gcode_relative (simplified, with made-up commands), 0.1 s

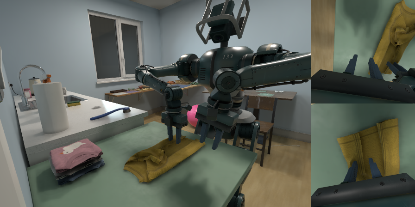R 417 -36 868, 0 0 -100, -1 100 0, 33. L 464 151 937, 0 -21 -98, 1 -98 21, 34. Base. Camera 897 369 1182, -66 -71 -23, -72 69 -5

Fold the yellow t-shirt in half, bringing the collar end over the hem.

T1 G91 G1 X0.1 Y0.0 Z-2.6
